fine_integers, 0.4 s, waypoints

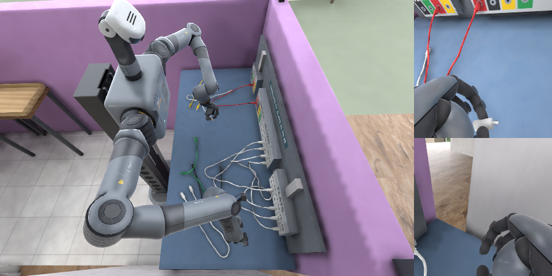R 444 -482 143, 41 11 -91, 9 -99 -7, 6, tips 18 30 107, 25 62 109, 6 44 75, -13 40 67. L 329 141 69, -14 -37 -92, -63 -68 37, 2, tips 17 -32 107, 25 -55 109, 6 -45 63, -14 -43 57. Base. Camera 334 -569 984, -3 53 -85, 100 -1 -4
44397,-48224,14258,-29795,-1143,-6393,633,1768,3033,10724,2536,6236,10876,560,4397,7471,-1307,3989,6700,32906,14138,6902,25640,-9590,-41,175,1733,-3196,10717,2469,-5529,10867,560,-4513,6312,-1353,-4252,5654,0,0,0

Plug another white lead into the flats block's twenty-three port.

44415,-48215,14235,-29792,-1053,-6388,653,1758,3027,10724,2516,6224,10867,560,4339,7417,-1334,3980,6646,35056,5346,3081,26402,-12396,3229,73,2039,-4573,10035,2368,-4258,10003,560,-4484,6375,-1329,-4173,5699,-19,0,-3
